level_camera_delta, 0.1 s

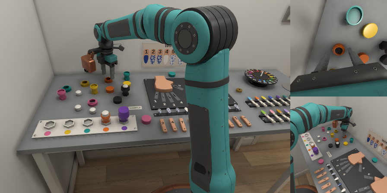R -174 486 857, 0 100 0, 74 0 -67, 59. Camera 527, 3 59 81, 100 -5 0

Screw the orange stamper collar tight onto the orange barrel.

R500511499
